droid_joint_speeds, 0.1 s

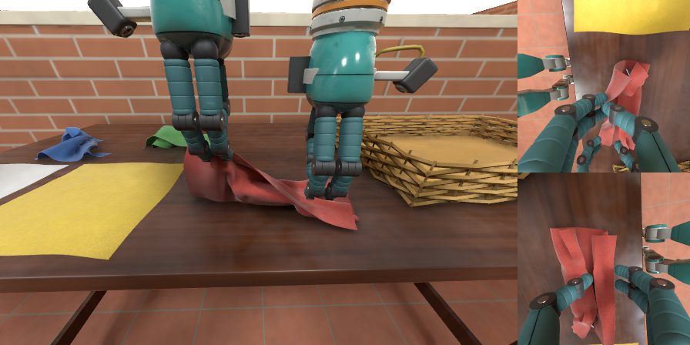R joints 97 51 -71 122 86 -89 -84, 387 -76 69, 1 0 -100, -100 7 -1, 30, tips 0 -24 145, 12 23 147, -12 23 147. L joints 107 49 -73 121 -87 88 91, 380 49 113, 1 0 -100, 100 -7 1, 0, tips 0 5 145, 12 -3 147, -12 -1 147. Torso joints 423. Base. Head 0 29. Camera 193 0 183, 88 0 -48, 0 -100 0

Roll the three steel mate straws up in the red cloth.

[-0.24, -0.10, -0.19, -0.17, -0.14, 0.18, -0.12, 0.76, 0.000, 0.000, 0.000, 0.000, 0.000, 0.000, 0.000, 0.000, 0.000, -0.26, -0.10, -0.17, -0.13, -0.15, -0.16, -0.11, 1.00, 0.000, 0.000, 0.000, 0.000, 0.000, 0.000, 0.000, 0.000, 0.000, 0.065, 0.000, 0.000, 0.00, 0.00, 0.00]
